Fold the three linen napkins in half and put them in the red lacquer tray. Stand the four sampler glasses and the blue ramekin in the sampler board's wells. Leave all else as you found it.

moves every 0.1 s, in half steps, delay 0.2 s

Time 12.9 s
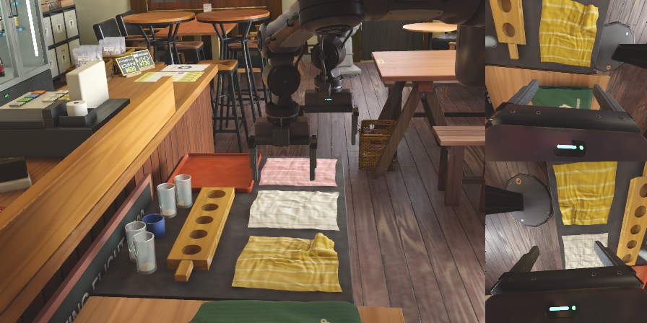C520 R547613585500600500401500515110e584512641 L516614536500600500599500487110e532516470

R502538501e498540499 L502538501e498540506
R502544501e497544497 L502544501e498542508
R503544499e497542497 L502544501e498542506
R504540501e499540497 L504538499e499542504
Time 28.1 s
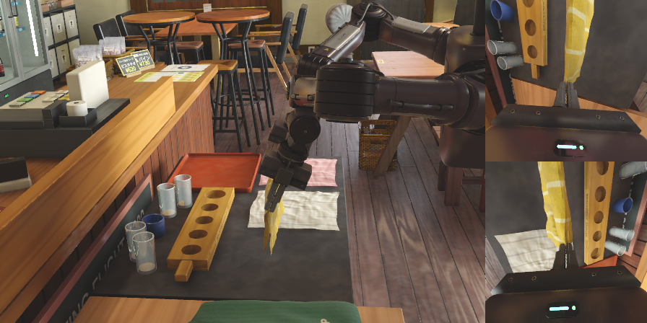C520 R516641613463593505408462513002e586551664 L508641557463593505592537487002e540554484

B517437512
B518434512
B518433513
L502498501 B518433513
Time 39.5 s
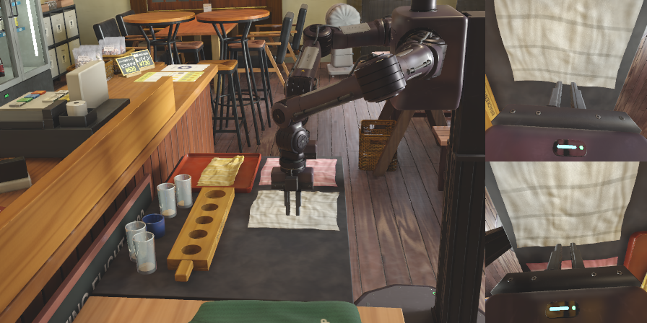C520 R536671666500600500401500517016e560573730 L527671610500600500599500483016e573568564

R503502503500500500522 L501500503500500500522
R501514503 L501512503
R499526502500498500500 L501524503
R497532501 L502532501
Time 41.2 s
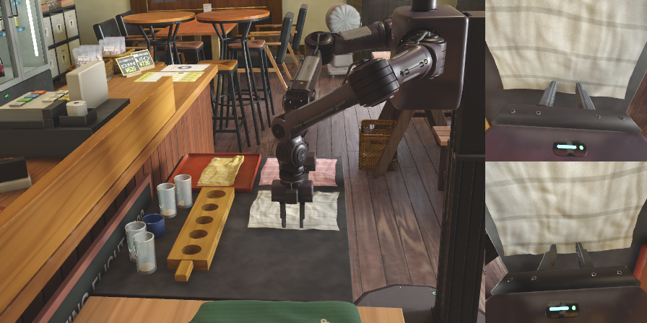C520 R536681666500600500401500516038e561579728 L527681611500600500599500484037e569571566

R503506503500500500490 L504504501500500500490
R503506503500500500490 L502504501500500500490
R501506503500500500490 L502504501500500500490
R501506503500500500490 L502504501500500500490
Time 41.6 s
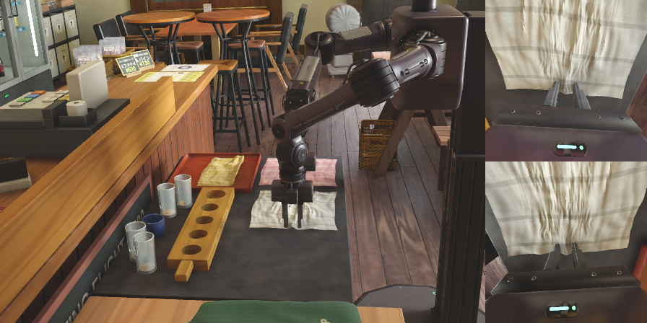C520 R536681666500600500401500516022e561579728 L527681611500600500599500484021e569571566

R503506503500500500493 L502504501500500500491
R503504503500500500493 L502502501500500500494
R501502503 L504502501500500500495
L504500501
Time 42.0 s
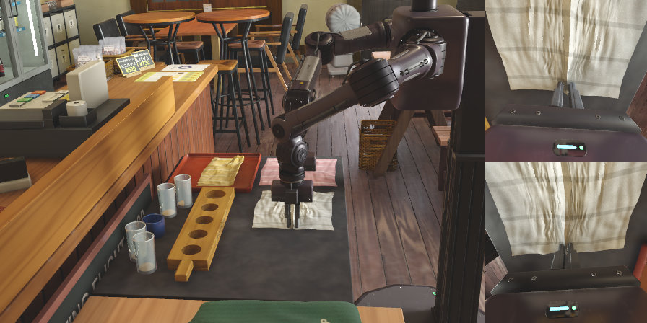C520 R536681666500600500401500516004e561579728 L526681611500600500599500484005e569571566

R501502503500500500495
hold
hold
hold
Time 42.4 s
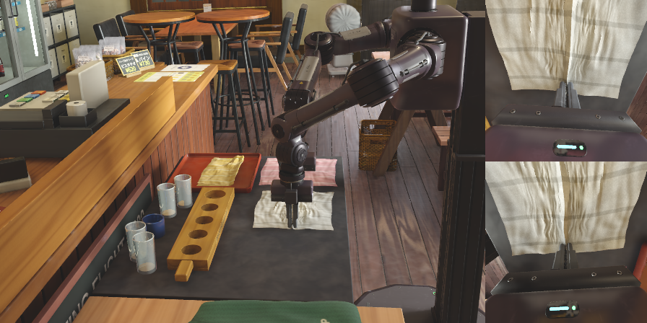C520 R536681666500600500401500516002e561579728 L526681611500600500599500484003e569571566

hold
R501480503 L504480499
R501458503499500502500 L502458501499500502500
R497432503501500509500e495452509 L495432503501500509495e523478480
R490416505503500518500e497442510 L491416503503500518500e539480476
R484406505504500526500 L484406503504500526500e554488469
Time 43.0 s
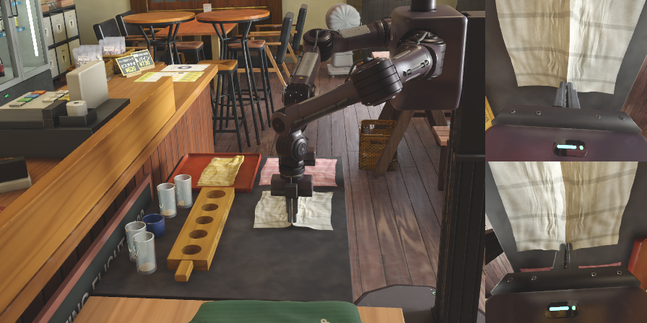C520 R535675666499600500401499516002e560577729 L526675611499600500599501484002e571570565

R479404506504500533500 L477402505505500531500e562492469
R473402506506500533500 L471400506504500533500
R470406509505500531500e512424495 L470408508503500530500
R467428517503500524500e513430498 L470430516503500524500
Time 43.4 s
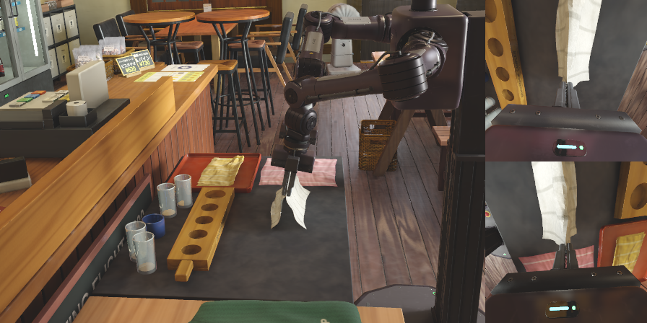C520 R531655667478597503404478515002e560563732 L522654612478597504596522485002e583566558

R466454527503500516500 L466452527502500515500
R456478547501500509500 L454476546501500509500
R444496566501500504500 L444494564500500506500
R436504578501500504500 L438504577500500506500
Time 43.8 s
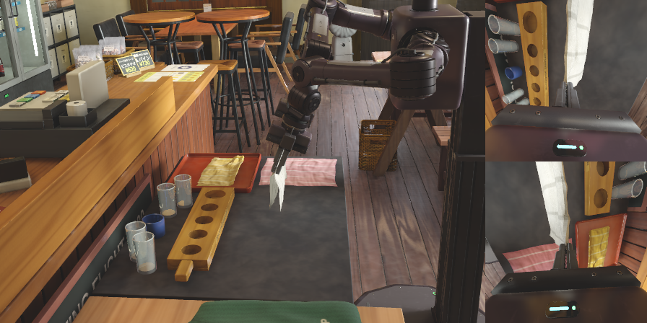C520 R523641671463593506409462514002e562550733 L514641616463593506592537485002e588566556

R435504582501500504500 L437504581
R435502580501498504500 L437502581501498504500
R435502580500498506500 L437502581500498506500e422484574
R435504582500500506500 L435504580500500506500e429488579
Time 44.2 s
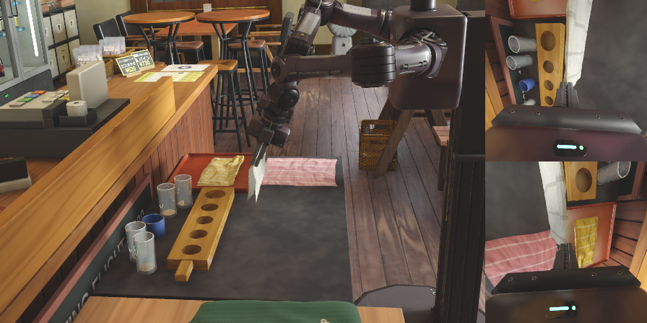C520 R508642689460592506410460514002e563550745 L500641633460592506590540486002e570561567

R435504582501500504500 L435502582501500504500e434498584
R435504582501500504500 L435504582501500504500e442504585
R433504582501500504500 L435504582503500505500e450504587
R433502582500500506500 L435502580503500505500
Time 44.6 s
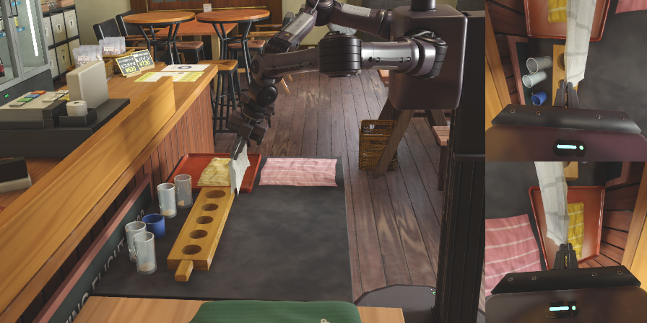C520 R493643706457590506411457513002e565551756 L485643651457590506589543486002e554558584

R435502582500500506500 L435502580500500506500
R435502582501500504500 L437502581500500506500
R435502582501500504500 L435502580500498506500
R435502580500500506500 L436502578
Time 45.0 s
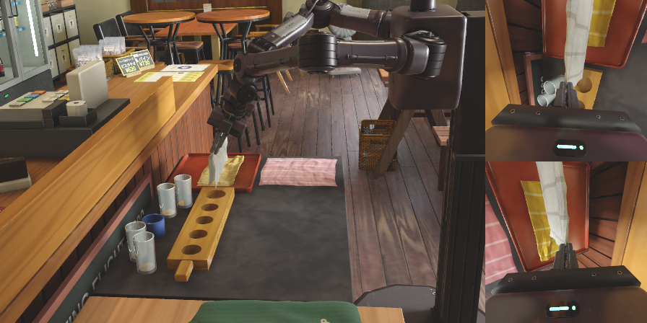C520 R478644725454589507412454513002e566554761 L470644669454589507588546487002e544560603

R438504577500498506500 L439502575501500504500
R452500560 L452502560500500506500
R469498540501500503500 L469500540
R486496519 L486498517
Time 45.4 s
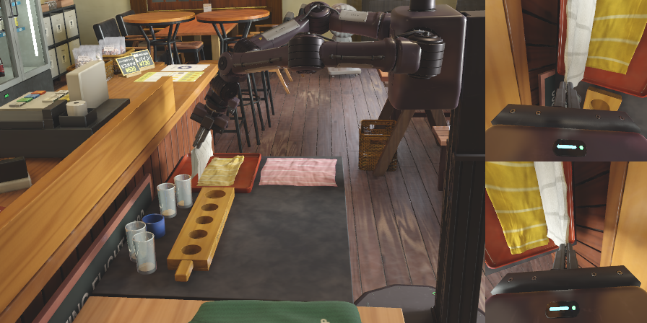C520 R463645742451587506414451512002e565559762 L455645686452587507587549488002e541564627

hold
hold
hold
L503498499
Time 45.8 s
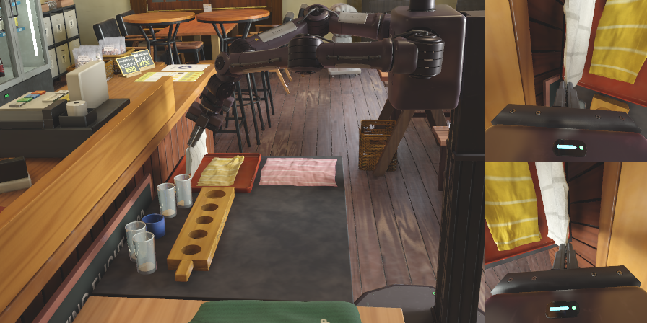C520 R460645746451587507414450512002e564561760 L452645690451587507586550488002e541567637

hold
R504500499
R505500497
hold
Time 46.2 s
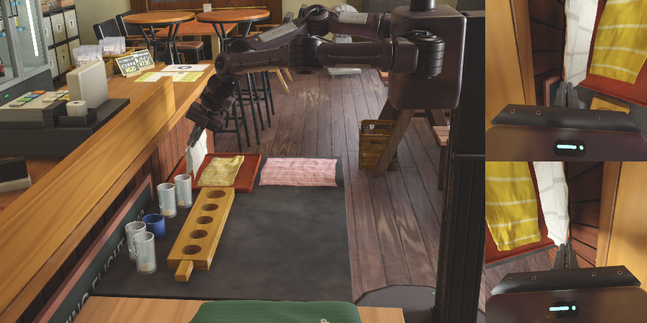C520 R460645746451587507414450512002e564561760 L452645690451587507586550488002e541567637

hold
hold
hold
hold
